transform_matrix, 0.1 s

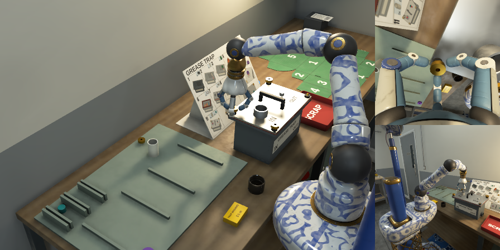R 527 -145 180, 0 0 -100, -100 10 0, 38, tips 0 -27 133, 24 13 132, -23 13 132. Base. Camera -135 978 1057, 50 -64 -59, -79 -61 -1
matrix: -0.099 -0.995 -0.003 0.527 -0.995 0.099 -0.001 -0.145 0.001 0.003 -1.000 0.180; gripper: 0.038; thumb: 0.000 -0.027 0.133; index: 0.024 0.013 0.132; middle: -0.023 0.013 0.132
base: 0.000 0.000 0.000

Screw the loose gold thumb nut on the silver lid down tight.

matrix: -0.104 -0.995 -0.003 0.527 -0.995 0.104 -0.001 -0.146 0.001 0.003 -1.000 0.179; gripper: 0.032; thumb: 0.000 -0.022 0.133; index: 0.020 0.011 0.133; middle: -0.020 0.011 0.133
